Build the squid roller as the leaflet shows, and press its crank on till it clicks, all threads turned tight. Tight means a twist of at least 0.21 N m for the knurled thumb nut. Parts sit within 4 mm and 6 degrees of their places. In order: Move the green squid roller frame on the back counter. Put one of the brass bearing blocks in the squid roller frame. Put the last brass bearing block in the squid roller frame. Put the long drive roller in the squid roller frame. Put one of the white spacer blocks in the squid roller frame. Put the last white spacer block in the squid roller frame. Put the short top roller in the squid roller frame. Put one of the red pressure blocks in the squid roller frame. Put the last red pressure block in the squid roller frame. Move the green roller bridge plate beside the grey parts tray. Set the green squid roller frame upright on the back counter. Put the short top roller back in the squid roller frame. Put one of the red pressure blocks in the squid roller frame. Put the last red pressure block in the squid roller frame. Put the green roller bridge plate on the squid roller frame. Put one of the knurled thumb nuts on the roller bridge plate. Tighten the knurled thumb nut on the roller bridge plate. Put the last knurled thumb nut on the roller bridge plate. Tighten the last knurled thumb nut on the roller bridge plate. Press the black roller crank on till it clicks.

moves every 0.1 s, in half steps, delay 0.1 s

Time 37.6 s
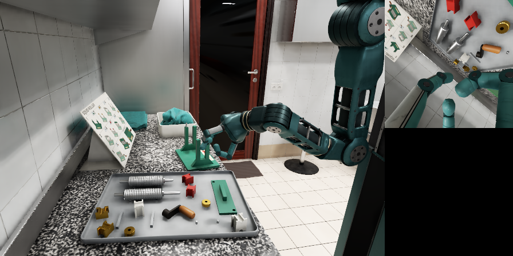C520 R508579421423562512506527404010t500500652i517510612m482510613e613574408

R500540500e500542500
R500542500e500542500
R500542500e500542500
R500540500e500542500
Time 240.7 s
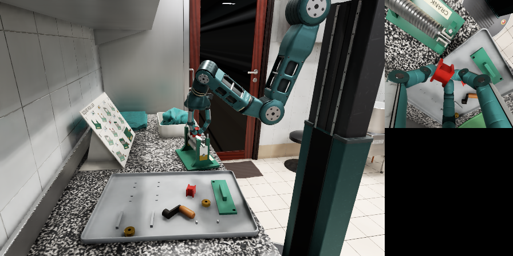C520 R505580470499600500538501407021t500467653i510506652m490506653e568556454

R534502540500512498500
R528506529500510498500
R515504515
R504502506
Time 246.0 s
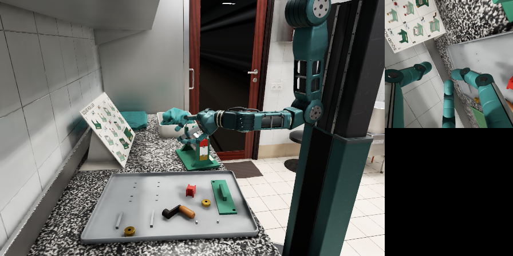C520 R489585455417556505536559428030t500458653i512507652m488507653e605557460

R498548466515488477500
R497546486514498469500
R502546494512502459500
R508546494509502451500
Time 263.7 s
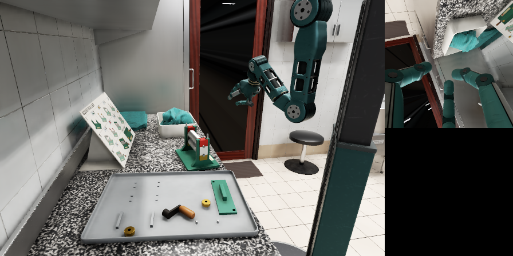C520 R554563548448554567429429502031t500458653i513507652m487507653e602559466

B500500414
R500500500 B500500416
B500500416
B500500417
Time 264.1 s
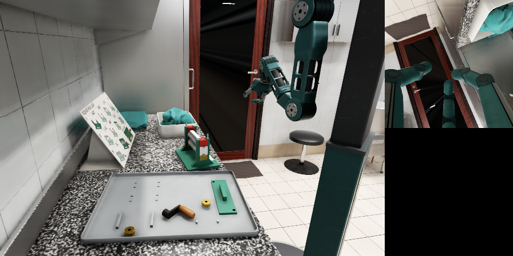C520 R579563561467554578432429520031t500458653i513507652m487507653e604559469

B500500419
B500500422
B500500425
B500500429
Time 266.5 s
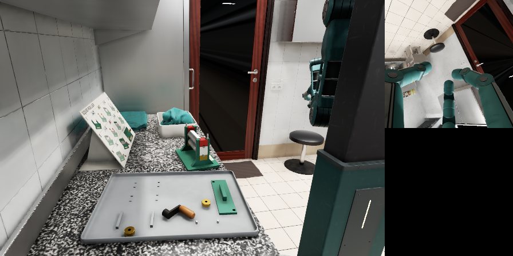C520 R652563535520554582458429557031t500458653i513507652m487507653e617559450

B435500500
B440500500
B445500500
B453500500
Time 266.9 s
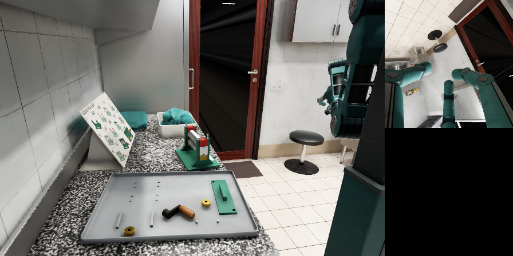C520 R656563507520554582458429557031t500458653i513507652m487507653e621559422

B463500500
B474500500
B486500500
B496500501
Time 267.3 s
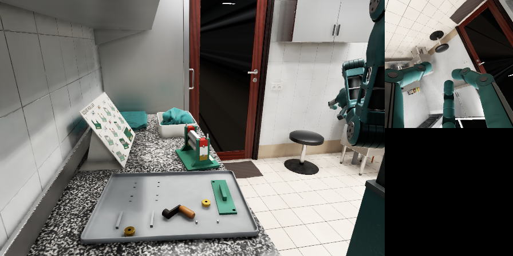C520 R658563492520553582458429557031t500458653i513507652m487507653e624559406

B500500507
B501500516
B500500526
R498498496 B500500534
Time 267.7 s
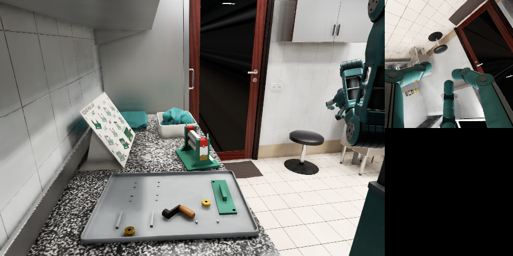C520 R655564494518554582456429556031t500458653i513507652m487507653e623559405

B500500541
B500500548
B500500554
B500500560
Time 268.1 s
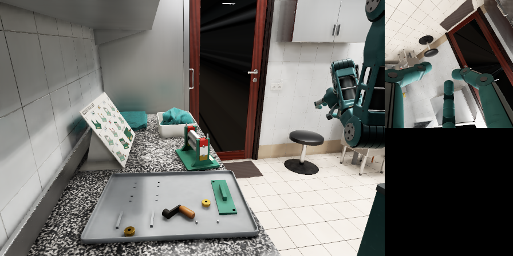C520 R643563496509554584451429550031t500458653i513507652m487507653e622559404

B500500566
B500500571
R498500498 B500500575
B500500579
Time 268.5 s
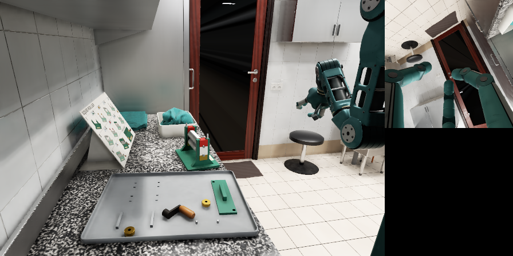C520 R618563497490554584441429538031t500458653i513507652m487507653e619559402

B500500581
B500500582
B500500583
B500500583
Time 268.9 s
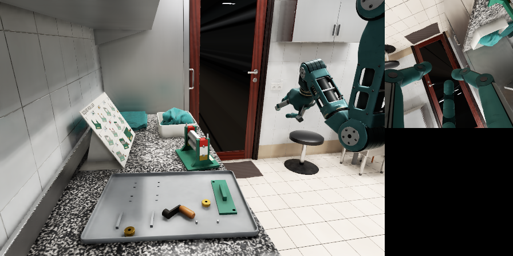C520 R592564491470554579433429523031t500458653i513507652m487507653e616559400

B500500582
B500500579
B500500577
B500500573
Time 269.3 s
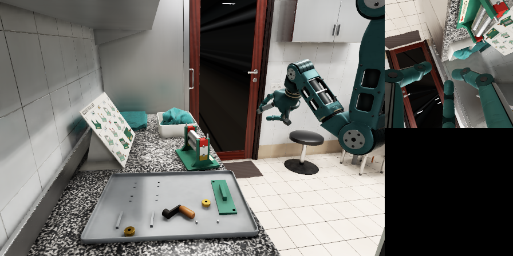C520 R568564480452554569430429506031t500458653i513507652m487507653e614559396

B500500568
B500500563
B500500557
B500500550
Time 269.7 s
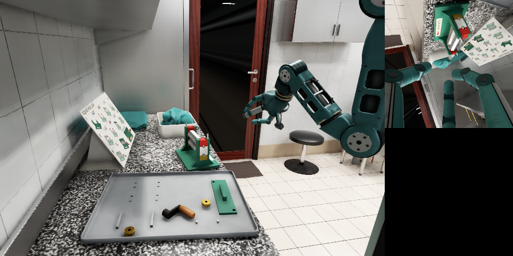C520 R551564466439554558430429491031t500458653i513507652m487507653e612559393

B500500543
R502500502 B500500536
B500500528
B500500519
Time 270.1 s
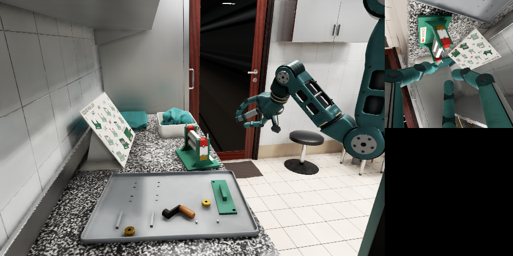C520 R543564457433554551431429484031t500458653i513507652m487507653e612559391

B500500511
R500500502 B502500504
B512500500
B523500499
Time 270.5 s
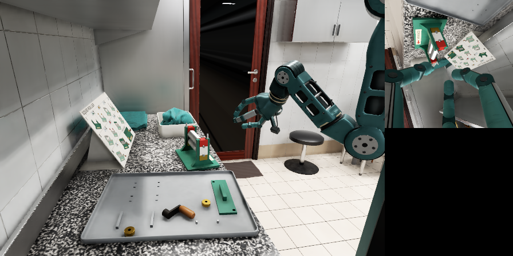C520 R541564453430554548432429481031t500458653i513507652m487507653e611559391

B526500499
B517500499
R496500500
hold
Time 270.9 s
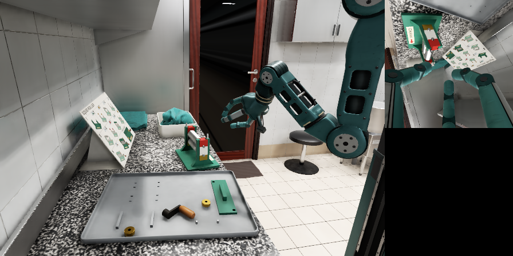C520 R530564456431554548431430481031t500458653i513507652m487507653e603559393

hold
R510496497500500502500
hold
hold
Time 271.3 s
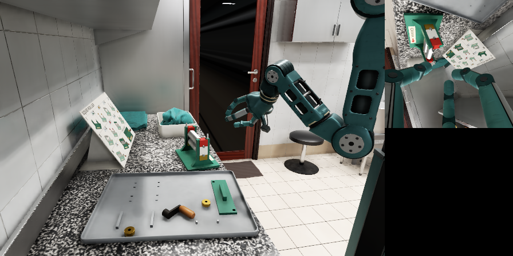C520 R533563455430553548433429481031t500458653i513507652m487507653e603559393

hold
hold
hold
hold
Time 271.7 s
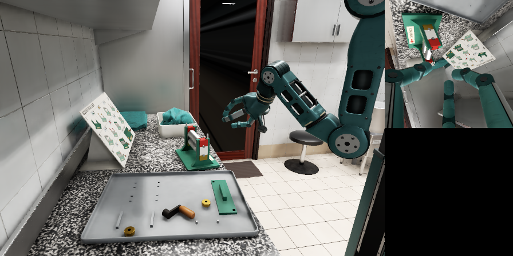C520 R532564456431554548432429481031t500458653i513507652m487507653e603559393

R500508500e500508500
R496524500e500522500
R496538500e500536500
R500546500e502542498
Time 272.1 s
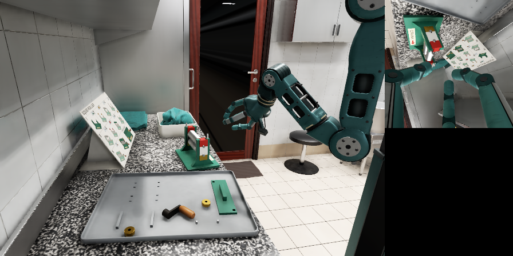C520 R532567456431554548432429481031t500458653i513507652m487507653e603561392

R502554500e506542496
R502548500e504542496
R500542500e500542500
R498538500e498542502
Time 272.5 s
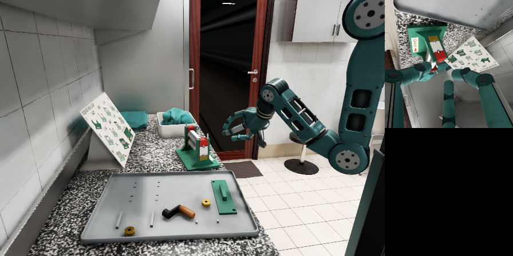C520 R532578456430554548432429481031t500458653i513507652m487507653e604570392

R498540500e498542500
R500542500e500542500
R502542500e500542500
R502542500e500542500
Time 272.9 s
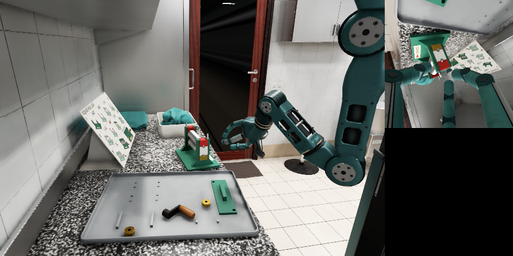C520 R532587456430554548432429481031t500458653i513507652m487507653e604579392

R500540500e500542500
R498538500e498542502
R498528500e492542506
R500514500e492526504
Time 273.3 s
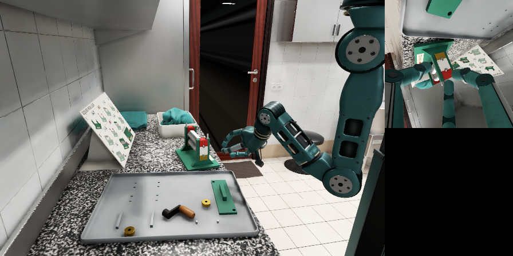C520 R532595456431554548432429481031t500458653i513507652m487507653e604588392

hold
hold
hold
hold
R498498504498506504500
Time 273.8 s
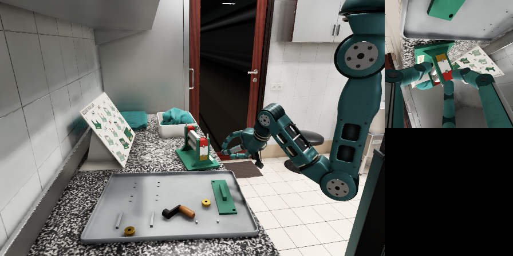C520 R532596456430554548432429481031t500458653i513507652m487507653e603592393

R494494506497512510500
R492492508495516514500
R491492511495518518500
R491490515493524522500
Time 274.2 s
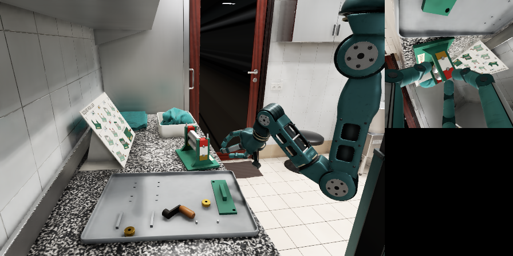C520 R531595457431550552436424488031t500458653i513507652m487507653e602592393

R491488515489528525500
R491486516485534529500
R493488520484540533500
R497490520482544535500
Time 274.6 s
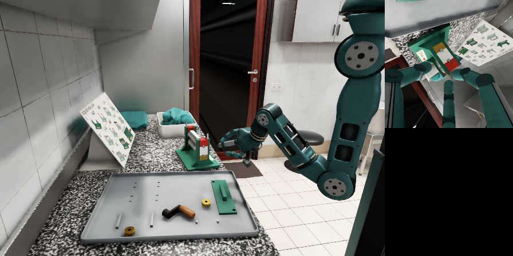C520 R529592460434543561448415503031t500458653i513507652m487507653e601592394

R499492516480544535500
R503496514478544535500
R505500512476546535500
R506506508474546533500
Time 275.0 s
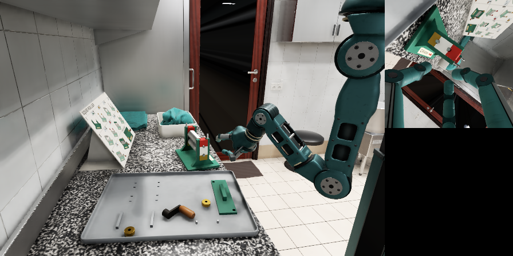C520 R529590465448537577481407531031t500458653i513507652m487507653e599592395

R506510504472546532500
R508512500472544530500
R508516496470544530500
R508520492467544528500
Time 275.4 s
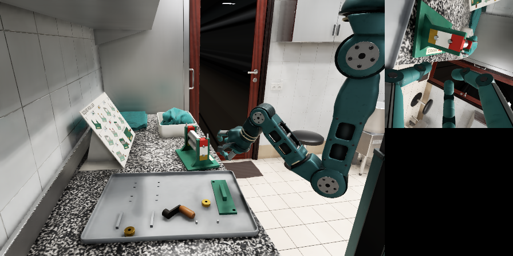C520 R531592466466543584517415550031t500458653i513507652m487507653e597592396

R507522486467546526500
R505524480465546526500
R503524476463544524500
R503524472463542522500
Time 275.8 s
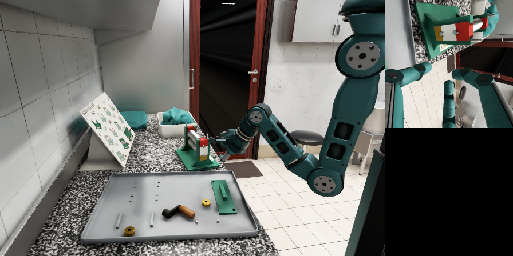C520 R533597463484558580551436557031t500458653i513507652m487507653e595592398

R502526466461544522500
R498526460459544520500
R496524456459542518500
R494520452459542516500
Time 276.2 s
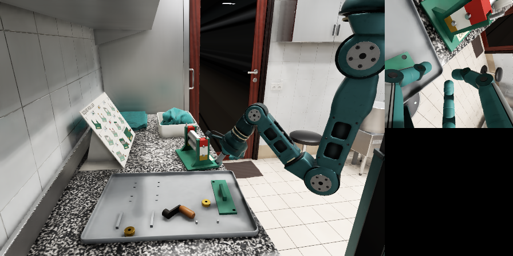C520 R533603455497578563577462551031t500458653i513507652m487507653e593591399

R489518448457542516500
R487516445457540514500
R487512445459538512500
R487508449462534510500
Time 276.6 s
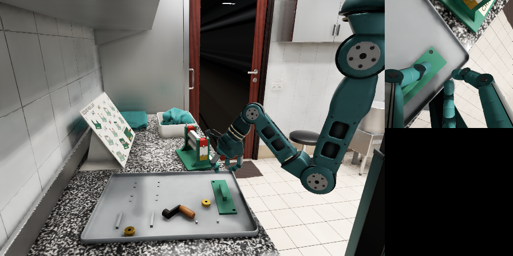C520 R531608443502593536594486532031t500458653i513507652m487507653e591591400

R488504455466528508500
R488500465472522505500
R490500470478518503500
R493500476482514503500
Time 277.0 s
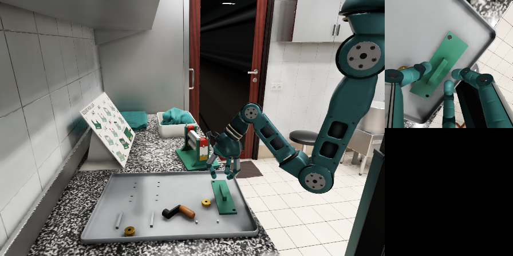C520 R528609433501599511599497513031t500458653i513507652m487507653e590591401

R493498480486512503500
R495498488
R498500496498502500500
hold
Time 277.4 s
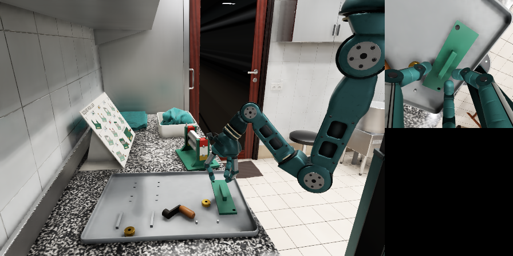C520 R527609428500600501600500505031t500458653i513507652m487507653e589591401

hold
Rt500511500i503502501m497502500
Rt500513500
hold
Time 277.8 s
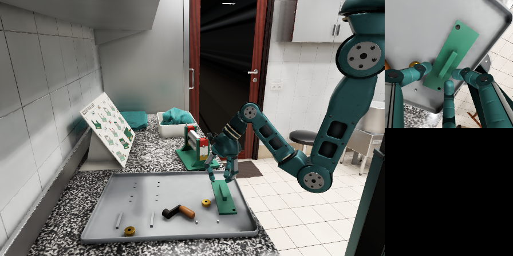C520 R527609428500600501600500505030t500460653i513507652m487507653e589591401

hold
hold
hold
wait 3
R504518498498500500500
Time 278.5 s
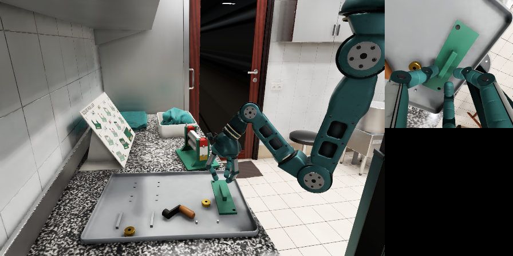C520 R527609428500600501600500505027t500470653i515509653m484509653e589591401

R506538496
R506544496
R504540496
R500532498
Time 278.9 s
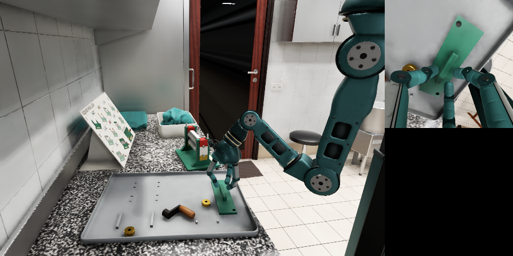C520 R528616427500600500600500505027t500470653i515509653m484509653e593591399

R498528500
R498522500
R498516500
R498508500
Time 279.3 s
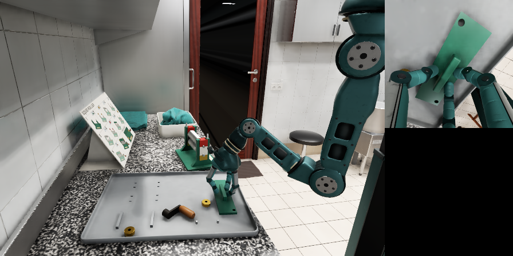C520 R528622427500600500600500505027t500470653i515509653m484509653e596592397

hold
hold
hold
Rt500516501
hold
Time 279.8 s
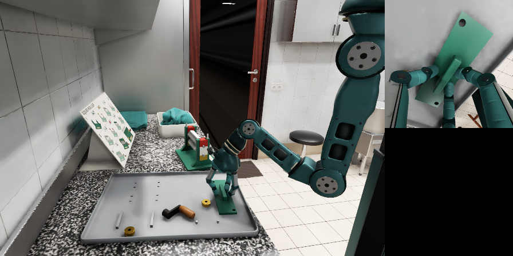C520 R527623427500600500600500505027t500471653i516509653m484509653e596592397

Rt500516499
Rt500514497
Rt500519494i499500499m501499499
Rt500524490m502499498
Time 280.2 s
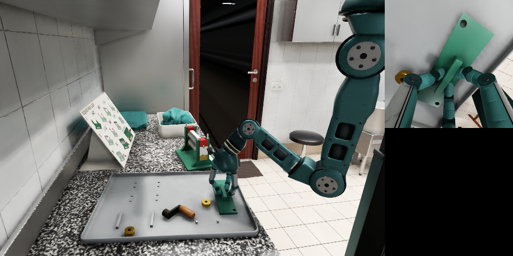C520 R527622427500600500600500505020t500483655i516509653m484509653e596592397

Rt500528486i497498498m503498497
Rt500531482i496497497m505497497
Rt500533478i494496496m506496496
Rt500534477i492496496m508495496
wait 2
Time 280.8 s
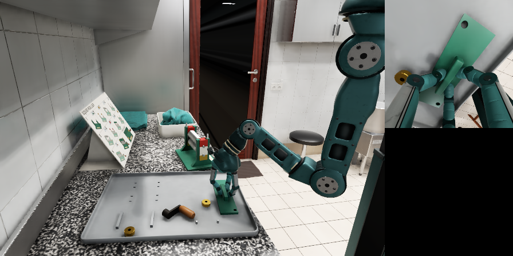C520 R527623427500600500600500505019t500486655i517510652m483510652e597592397

R496484502500498500500
R494466504
R488448509500500502500
R487440511500500504500
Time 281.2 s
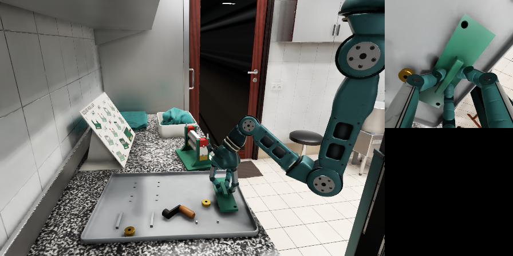C520 R527619428500600500600500506019t500486655i517510652m483510652e595592398

R492458506
R498482502
hold
hold
R494482506502500502500
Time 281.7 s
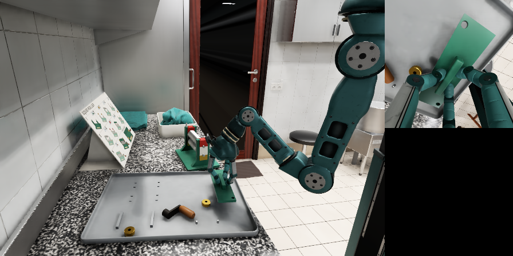C520 R525612429498600500600502506019t500486655i517510652m483510652e590591401

R487464515502498504500
R479450525504498506500
R476444531504496508500
R470434542504496508500
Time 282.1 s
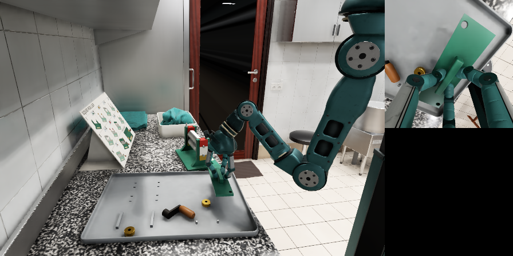C520 R522606432496600502600504506019t500486655i517510652m483510652e586590404

R469426550507496510500
R469422554509494510500
R471422558511494509500
R471426564510494507500
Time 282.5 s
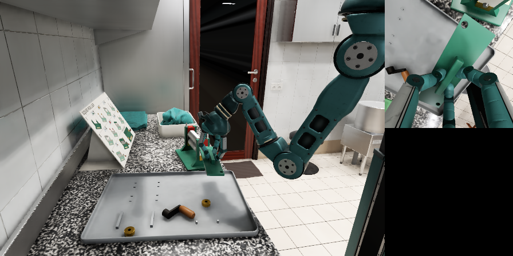C520 R516592442489599506599510511019t500486655i517510652m483510652e574586414

R471432568510492505500
R474440573508492502500
R474446579506492500500
R474456585504492498500
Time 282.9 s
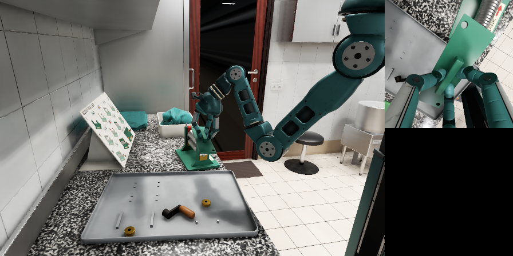C520 R509578458486598512598512517019t500486655i517510652m483510652e564577427

R477466587504492496500
R481480587502492494500
R485492589498494494500
R488506585494494492500
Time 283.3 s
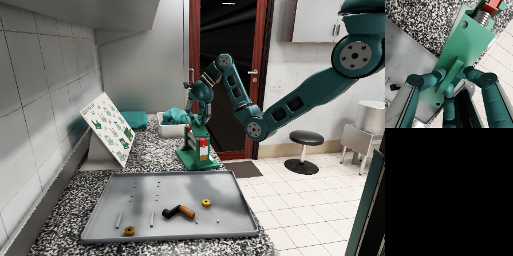C520 R504572477489599513597508523019t500486655i517510652m483510652e558565441

R494518580491492490500
R502526570491492490500
R507528560491494490500
R510526544492496492500
